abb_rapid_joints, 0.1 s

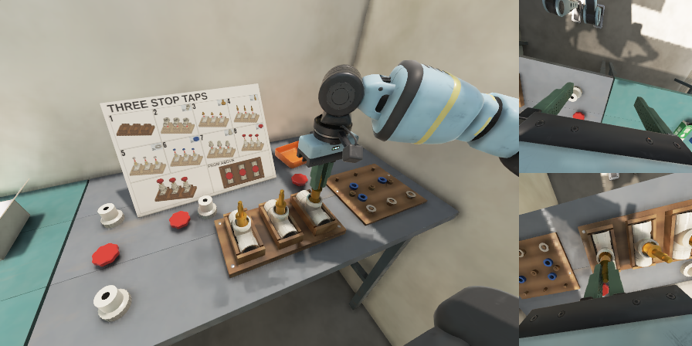R joints 131 56 -89 105 97 -96 50, 504 -296 929, 0 1 -100, -1 100 1, 11. L joints 140 64 -80 134 -66 103 -106, 349 260 995, 0 0 -100, 0 100 0, 110. Torso joints 333. Base. Camera 218 -32 1246, 73 -29 -62, -37 -93 0
T_ROB_R: MoveAbsJ [130.8,56.0,-89.0,105.4,97.2,-96.3,49.6], vmax, fine, tool0;
T_ROB_R: g_MoveTo 10.9;
T_ROB_L: MoveAbsJ [140.2,63.9,-80.1,134.2,-65.6,102.6,-106.3], vmax, fine, tool0;
T_ROB_L: g_MoveTo 110.0;
Set_torso [333.2];
Set_base [0.0,0.0,0.0];

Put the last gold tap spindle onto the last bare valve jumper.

T_ROB_R: MoveAbsJ [129.5,56.2,-89.4,105.9,96.1,-95.1,49.7], vmax, fine, tool0;
T_ROB_R: g_MoveTo 0.0;
Set_base [0.2,-0.2,0.0];
